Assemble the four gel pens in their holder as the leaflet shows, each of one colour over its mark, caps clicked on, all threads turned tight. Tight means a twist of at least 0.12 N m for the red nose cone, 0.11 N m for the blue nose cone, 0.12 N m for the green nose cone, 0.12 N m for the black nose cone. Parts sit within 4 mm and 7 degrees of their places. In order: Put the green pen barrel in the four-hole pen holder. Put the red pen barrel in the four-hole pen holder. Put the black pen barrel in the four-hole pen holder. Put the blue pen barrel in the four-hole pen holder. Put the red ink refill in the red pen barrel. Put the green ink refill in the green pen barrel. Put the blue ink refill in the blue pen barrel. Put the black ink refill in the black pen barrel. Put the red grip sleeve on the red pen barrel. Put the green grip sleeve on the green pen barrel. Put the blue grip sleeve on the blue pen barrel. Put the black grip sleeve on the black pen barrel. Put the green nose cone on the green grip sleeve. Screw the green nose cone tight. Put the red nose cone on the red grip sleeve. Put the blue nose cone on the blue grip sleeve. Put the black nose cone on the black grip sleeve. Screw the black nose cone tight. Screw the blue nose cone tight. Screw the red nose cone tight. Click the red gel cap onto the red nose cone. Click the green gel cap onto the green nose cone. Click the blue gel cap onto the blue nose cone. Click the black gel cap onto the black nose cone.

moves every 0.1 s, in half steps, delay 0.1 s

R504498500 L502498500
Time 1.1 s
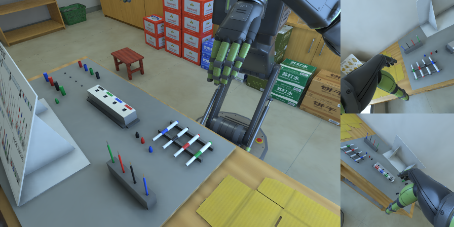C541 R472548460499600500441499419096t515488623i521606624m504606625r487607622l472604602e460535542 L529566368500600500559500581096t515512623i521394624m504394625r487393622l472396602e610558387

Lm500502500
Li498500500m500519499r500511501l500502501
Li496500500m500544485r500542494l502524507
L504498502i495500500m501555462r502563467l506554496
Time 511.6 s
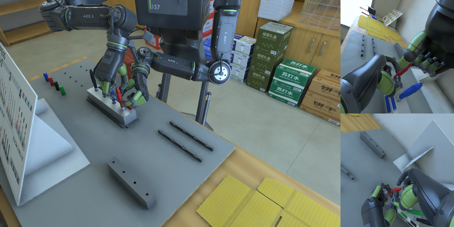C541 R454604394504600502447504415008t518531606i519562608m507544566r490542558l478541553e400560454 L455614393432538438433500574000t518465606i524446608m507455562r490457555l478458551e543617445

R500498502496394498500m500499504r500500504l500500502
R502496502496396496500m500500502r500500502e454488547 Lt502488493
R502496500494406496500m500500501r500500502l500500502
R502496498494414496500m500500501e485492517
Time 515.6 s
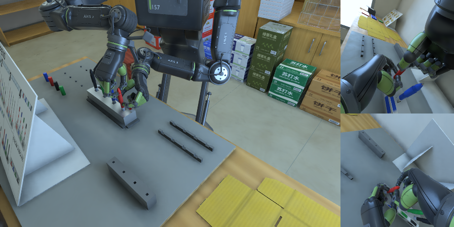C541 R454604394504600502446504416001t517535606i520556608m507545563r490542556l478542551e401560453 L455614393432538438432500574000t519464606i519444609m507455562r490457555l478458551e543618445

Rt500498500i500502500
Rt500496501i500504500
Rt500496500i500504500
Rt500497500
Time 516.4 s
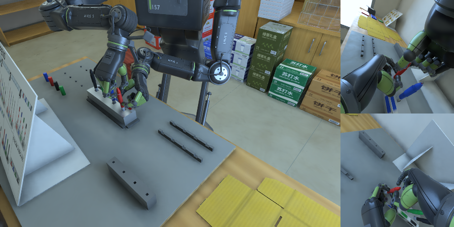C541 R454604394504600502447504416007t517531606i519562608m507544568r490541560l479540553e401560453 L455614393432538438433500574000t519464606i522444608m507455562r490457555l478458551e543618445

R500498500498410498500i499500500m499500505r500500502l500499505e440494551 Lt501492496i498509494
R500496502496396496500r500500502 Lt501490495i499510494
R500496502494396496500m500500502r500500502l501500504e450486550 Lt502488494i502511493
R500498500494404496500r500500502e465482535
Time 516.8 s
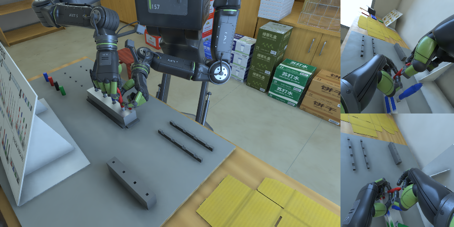C541 R454604393503600503507503400007t517531606i518563608m506543573r490541563l478539558e392559461 L455613393432538438432500574001t518465606i519444608m507455562r490457555l478458551e543617445

R502496498494410496500r500500502
R504496498496414496500r500500502 Lt501491495i499510493
R502496500496418496500 Lt501489495i499511493
R504496500494418496500 Lt502489494
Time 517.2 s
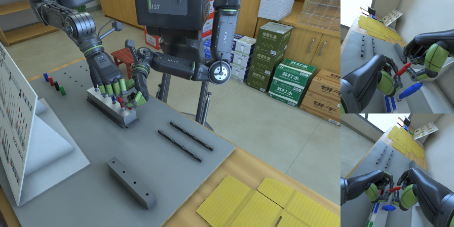C541 R454604393503600502566500425007t517531606i518563608m506543574r490541565l479539560e387557466 L455613393432538438432500574000t518465606i518444608m507455562r490457555l478458551e543617445

R504496500494414498500
R506498502496408498500 Li501512492
R506498502496402498500
R504498502496396498500
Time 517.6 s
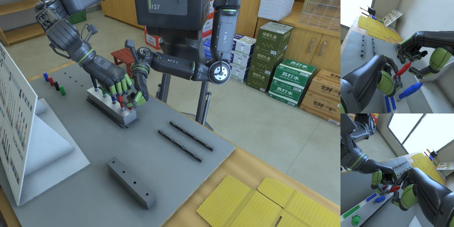C541 R455604393503600502596497472007t517531606i518563608m506543574r490541566l479539560e393561460 L455614393432538438433500574000t519465606i520444608m507455562r490457555l478458551e543617445

R504498502494390498500t500505500i500495500
R504498504494390498500
R504496504496414498500i500494500
R502496502498456500500t500498500
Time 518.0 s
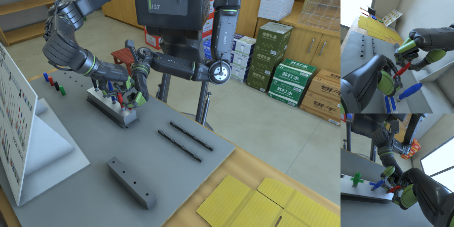C541 R456605393505600502583495555002t517534607i518559609m506543574r490541566l479539560e411561447 L455614393432538438433500574000t519465606i519444608m507455562r490457555l478458551e543617445

Rt501501498i501496497l500500499
R498498504500500504500t501505496i502494495m500500497r500500497l500500497
R498498502502522504500t501509495i502492494e483498507
R500498500502560502500t500507496i501493496m500500497r500500497l501500497
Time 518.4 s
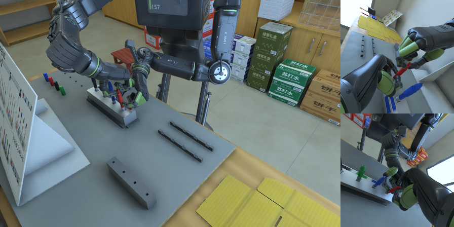C541 R456605394504600502578495563001t518535605i519557607m506543572r490541564l479540558e416559444 L455613393432538438433500574000t519465606i519444608m507455562r490457555l478458551e543617445

R498496500502586502500t500508497i501491496m500500497r500500497l501501498
R496496502504596502500t501508497m500500497l501501498e415514560
R498496502504598502500m500500497r500500497l500500498
R498498502504598502500i502491495m500500497l500500498
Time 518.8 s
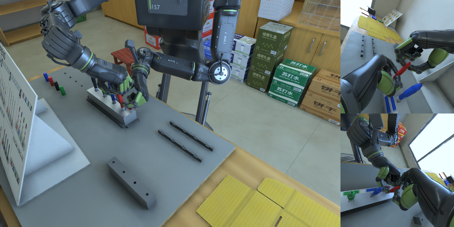C541 R455604393503600502600497506000t517535606i518557608m506543568r490541561l479540555e402562453 L455614393432538438433500574000t519465606i519444608m507455562r490457555l478458551e543617445

R498498500504596502500m500500497r500501497l500500498
R498498500502592502500
R498498502502590502500m500501498r499501498l500501498e463476535
R500498504502586502500e476484524
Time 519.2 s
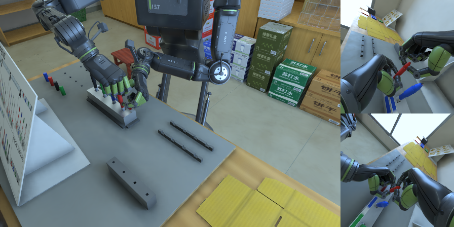C541 R455604393503600502581499441000t518535606i519557608m506543565r491541558l479540553e390561463 L455614393432538438433500574000t519465606i519444608m507455562r490457555l478458551e543617445

R500498502502584502500
R500500502504588500500m500501499r500501499l500501499
R500500502504592502500
R500500502504594502500
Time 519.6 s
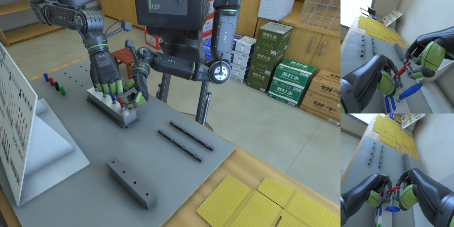C541 R454604393504600502538500408001t518535606i519557608m506545564r490542557l478541551e387558466 L455614393432538438433500574000t519465606i519444608m507455562r490457555l478458551e543617445

R502498502504594502500
R502498502504596502500
R502498502504592504500t501507497i501493496r500501500
R502498502504562504500t500503499i500497499 Lt501489494
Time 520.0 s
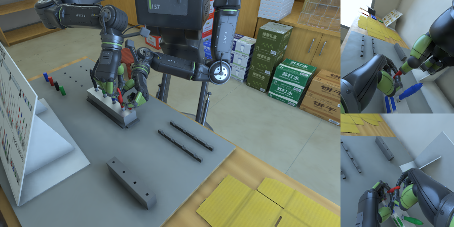C541 R454604394505600502462503407001t518535606i519557608m506545563r490542556l478542551e395560458 L455614393432538438433500574000t519465606i519444608m507455562r490457555l478458551e543617445

Rt500499500i500501500r500499500
R500498502502504500500t500497500i500503500r500499500
Rt501496500i500504500
R500498500
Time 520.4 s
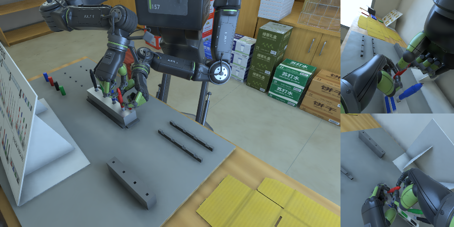C541 R454604394504600502445504416004t517532606i519559608m506545563r490542556l478542551e401561453 L455614393432538438433500574000t519465606i519444608m507455562r490457555l478458551e543617445

Ri500502500
Rt500501500i500502500m500499502r500500502l500499501
R502498502500496500500
R502498502498460498500l500500501e470490522
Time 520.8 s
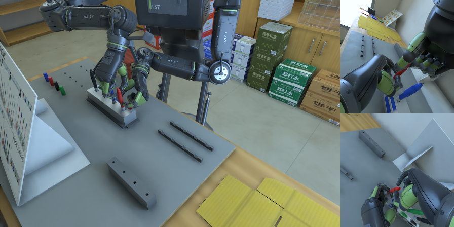C541 R454604394504600502446504416007t518531606i519562608m506544564r490542557l478541551e401561453 L455614393432538438433500574000t518465606i519444608m507455562r490457555l478458551e543617445

R502498500496418498500l500500501
R500498502496396498500
R500498502496394496500e448492552
R500498500494402496500e461480539
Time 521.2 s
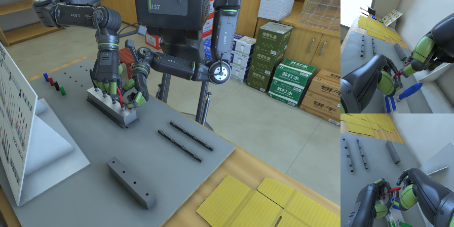C541 R454604393503600503501503400007t518531606i519562608m506544565r490542558l478541552e392559461 L455614393432538438433500574000t518465606i519444608m507455562r490457555l478458551e543617445

R502496498494410496500i499500500m500500503r500500502l501499502
R504496500496414496500m500500506r500499505l501499504
R504496500496416496500l501499504
R504498500496418496500m500500504r500499503l500499503
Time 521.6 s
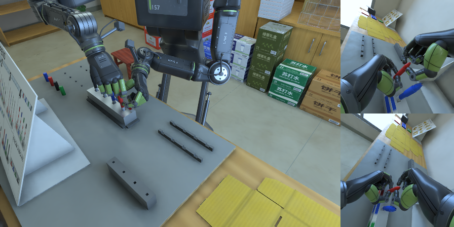C541 R454604393503600502563500422007t518531606i518562608m506544569r490541562l479540555e387557466 L455614393432538438433500574000t518465606i519444608m507455562r490457555l478458551e543618445

R504498500496416496500m500500503r500500502l500499502
R504496502494410496500r500500502l500500502
R504498502494404498500m500500502r500500502
R504498502494396498500l500500502
